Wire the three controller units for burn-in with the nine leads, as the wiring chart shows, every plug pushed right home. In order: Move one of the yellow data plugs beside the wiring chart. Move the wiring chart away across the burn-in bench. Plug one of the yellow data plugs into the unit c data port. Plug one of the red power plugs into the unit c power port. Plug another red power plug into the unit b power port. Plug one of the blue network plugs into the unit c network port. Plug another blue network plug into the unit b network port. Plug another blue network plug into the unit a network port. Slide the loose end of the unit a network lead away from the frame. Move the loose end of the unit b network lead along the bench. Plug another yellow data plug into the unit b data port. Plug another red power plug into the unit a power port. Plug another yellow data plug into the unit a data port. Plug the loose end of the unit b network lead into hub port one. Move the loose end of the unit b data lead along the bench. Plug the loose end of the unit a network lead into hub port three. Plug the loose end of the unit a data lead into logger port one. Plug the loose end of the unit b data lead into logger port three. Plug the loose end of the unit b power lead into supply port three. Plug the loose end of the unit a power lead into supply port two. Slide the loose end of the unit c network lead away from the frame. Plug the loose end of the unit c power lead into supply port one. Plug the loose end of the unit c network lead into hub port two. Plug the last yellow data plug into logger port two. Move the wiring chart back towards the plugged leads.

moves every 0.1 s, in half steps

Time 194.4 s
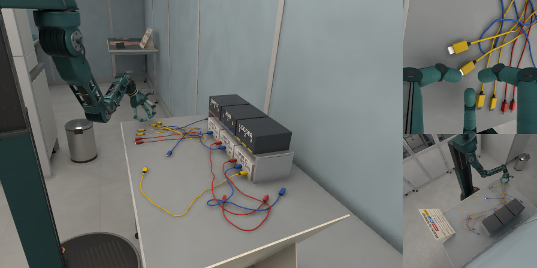C525 R436642588553581476502471404028t500477637i519511637m481511637e394609522

R503502499
hold
hold
R508516497501508498500
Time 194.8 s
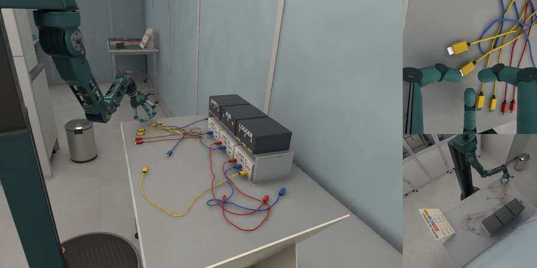C525 R436642588553581476502471404028t500477637i519511637m481511637e394609522

R518530496501516498500
R522532491498516499500
R522524491500510500500
R518516491
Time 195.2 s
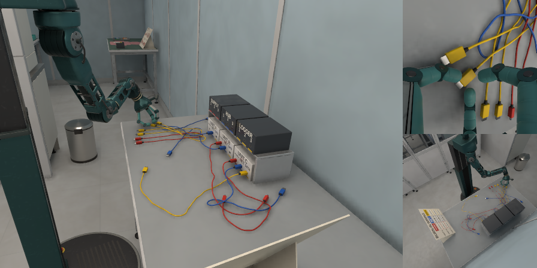C525 R440649586551581471492471405028t500477637i519511637m481511637e395608523

R511512492
R505508496
hold
hold
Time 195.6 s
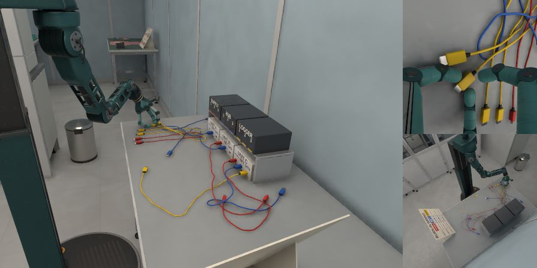C525 R441650585551581471493471405028t500477637i519511637m481511637e396609522

hold
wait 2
Rt500504500i497499500m503498500
Rt500506500i496497500m505497500
hold
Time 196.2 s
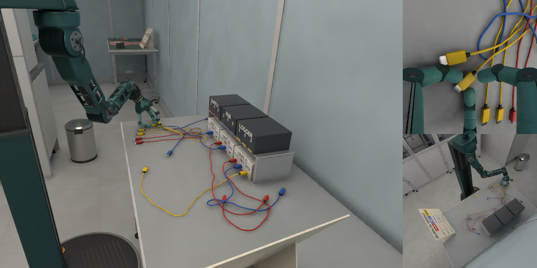C525 R441650585551581471493471405023t500480637i518510637m482510637e396609522

Rt500505500i495497500m505497500
R502500501t500499500i495497500m500500499
Rt500499499m500500499
Ri495497500
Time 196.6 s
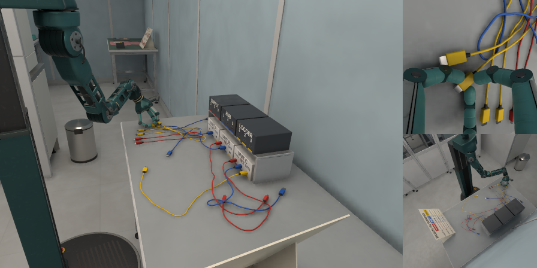C525 R441650585551581471493471405017t500482637i512507637m484509637e396609522

Ri495497500
hold
Ri495497500
Rt500501499i499499499m501499499
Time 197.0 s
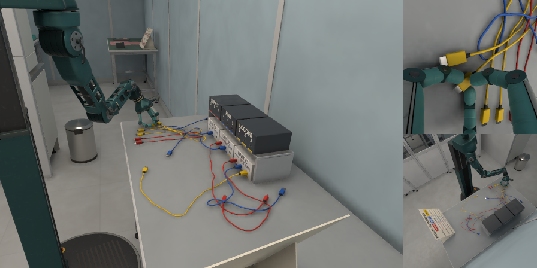C525 R441650585551581471493471405014t500481637i507504637m484510637e396609522

Rt500504498i496498496m505497497
Rt500506497i495497495m507496496
hold
Rm507496496
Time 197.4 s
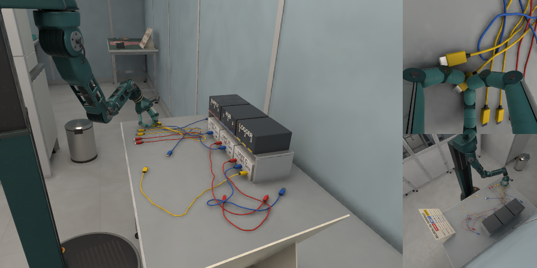C525 R441650585551581471493471405009t500482636i503501633m484509636e396609522

Rt500506497i498499499m508496495
hold
Ri499499499m508495495
Rt500506496
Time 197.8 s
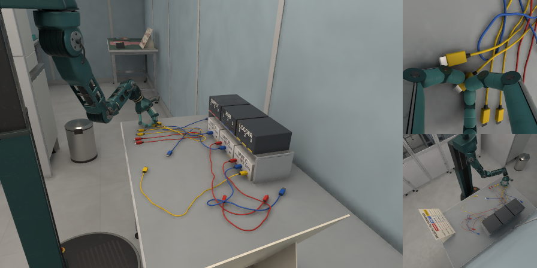C525 R441650585551581471493471405008t500483637i501500632m484509636e396609522

Ri499499499m509495494
Rt500507496
hold
R501498498i499499499m510494493
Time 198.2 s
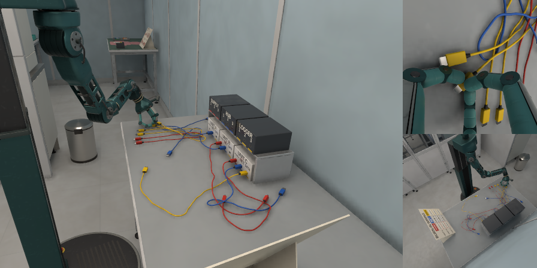C525 R441650585551581471493471405007t500483637i500500631m484509637e396609522

Rt500507495
hold
Rt500508495i499499499m511494493
hold
